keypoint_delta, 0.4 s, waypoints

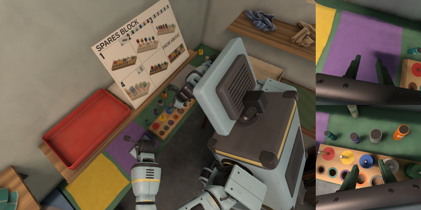R 36 881 551, -41 90 13, 28 -1 96, 49. L -171 885 301, -38 86 33, 64 -1 77, 38. Base. Camera 969, -5 84 54, 100 6 0

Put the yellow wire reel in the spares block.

R608505580465481550507481540 L500500500 B500500500
